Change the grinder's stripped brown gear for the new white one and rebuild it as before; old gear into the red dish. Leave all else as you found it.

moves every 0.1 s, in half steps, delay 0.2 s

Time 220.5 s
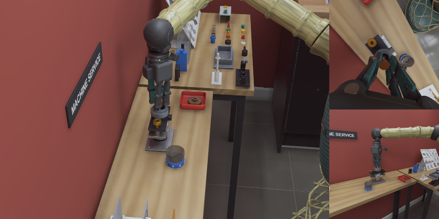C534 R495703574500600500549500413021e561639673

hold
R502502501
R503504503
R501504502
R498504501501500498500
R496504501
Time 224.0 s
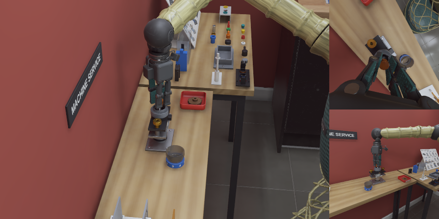C534 R495703574500600500549500413021e562639673

R495502495
R498498491
R501498490
R505498491
R506498493
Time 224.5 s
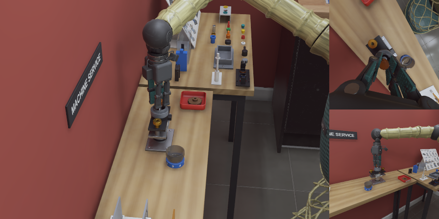C534 R494704575501600501549500413021e561638672

R507498496
R506498500
R503498497
R501498496
hold
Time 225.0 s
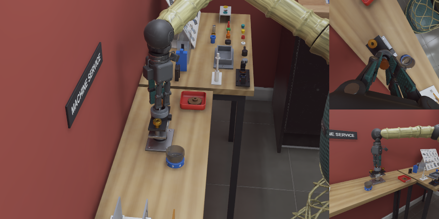C534 R495704575499600500549500413021e562638673

R502498494
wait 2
R501500496
R501502496
R501504498
R501508498
R501510498
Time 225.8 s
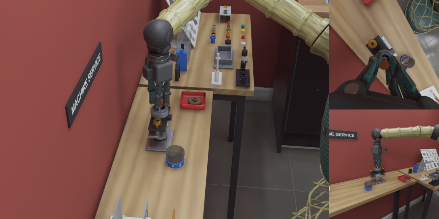C534 R495704575500600500549500413021e562638673

R501510498
R501508496
R501504496
R501500496
hold
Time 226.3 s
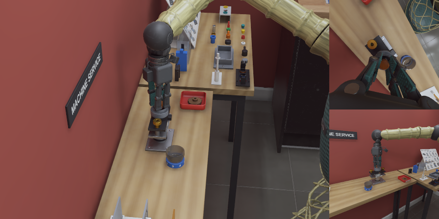C534 R495706575500600500549500413021e562639673

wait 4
R501500496500542500500
R501500496502586501500e507472489
R501500496501604502500
R501500496501608502500e510466486
R501500496501610502500
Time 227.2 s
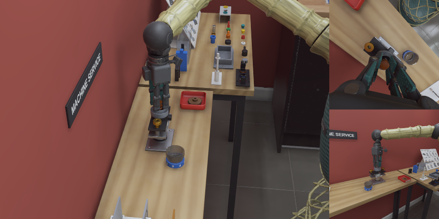C534 R495706575500600500511500401021e563634672

R501500496501610502500e514462481
R501500496501610502500
R501500498502610501500e514460479
R501500498502610501500
R501500498501610502500e516456473
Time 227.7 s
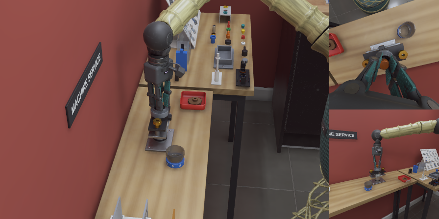C534 R495706575500600500421500438021e567624667

R501500498501610502500
R501500498502608501500e517456469
R501500498502608501500
R502500501501612502500e519452462
R502500501503614503500
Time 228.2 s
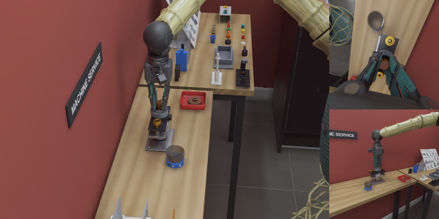C534 R495706574500600499406501535021e571612659

R502500501504614501500e521450452
R502500501504614501500
R502500501502616501500e525448440
R502500501504618501500e526448435
R501500502504620501500
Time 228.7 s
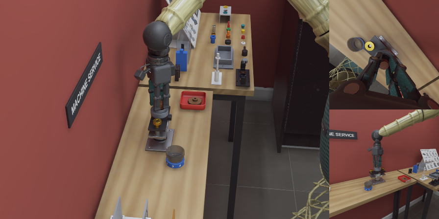C534 R495706574500600499484501599021e577599647

R501500502504620501500e530450421
R501500502504620501500
R501500502504620501500e531458409
R501500502504620501500
R501500504504620501500e530468398
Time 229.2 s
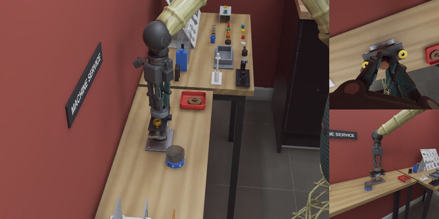C534 R495706574500600499582501557021e584587626

R501500504504594501500
R501498504504546501500
R501500504504484499510e496502507
R501500504502426499500
R501500502501390498500e474526586
